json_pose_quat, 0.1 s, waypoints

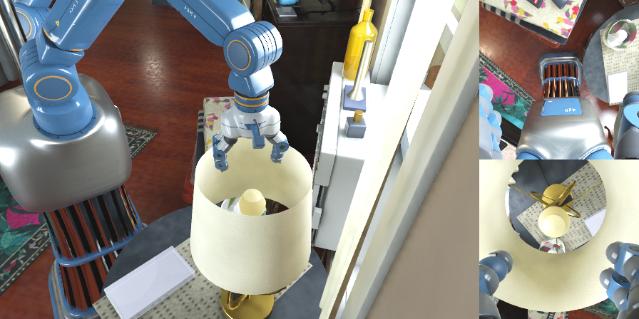R 314 -594 559, 0 0 -100, -91 42 0, 84, tips 0 -54 115, 16 52 117, -15 52 117. L 448 -6 668, 0 0 -100, 0 -100 0, 115, tips 0 72 116, 15 -71 117, -15 -71 117. Camera 21 -1048 1001, 39 66 -64, 86 -50 1
{"right": {"position": [0.314, -0.594, 0.559], "rotation": [0.001, 0.539, -0.842, 0.001], "gripper": 0.084, "thumb": [0.000, -0.054, 0.115], "index": [0.016, 0.052, 0.117], "middle": [-0.015, 0.052, 0.117]}, "left": {"position": [0.448, -0.006, 0.668], "rotation": [0.000, -1.000, 0.000, 0.001], "gripper": 0.115, "thumb": [0.000, 0.072, 0.116], "index": [0.015, -0.071, 0.117], "middle": [-0.015, -0.071, 0.117]}}

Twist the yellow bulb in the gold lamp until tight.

{"right": {"position": [0.294, -0.564, 0.599], "rotation": [0.000, 0.541, -0.841, 0.001], "gripper": 0.085, "thumb": [0.000, -0.055, 0.115], "index": [0.015, 0.053, 0.117], "middle": [-0.015, 0.053, 0.117]}, "left": {"rotation": [0.000, -1.000, 0.000, 0.000]}}
